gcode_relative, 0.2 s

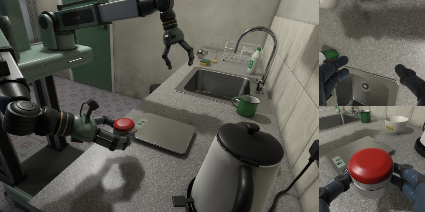R 688 -231 994, 58 70 -42, 77 -64 0, 55, tips 0 -36 145, 12 35 146, -12 36 146. L 723 170 1110, 39 0 -92, -92 1 -39, 78, tips 0 48 146, 12 -47 147, -12 -47 147. Camera 928 -605 1342, -29 82 -49, 92 38 9

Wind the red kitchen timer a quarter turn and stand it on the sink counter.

T1 G91 G1 X-4.2 Y-43.7 Z-3.8 A0.0 B0.0 C0.0 S39.6
T2 G91 G1 X0.0 Y0.0 Z0.0 A0.0 B0.0 C0.0 S78.5
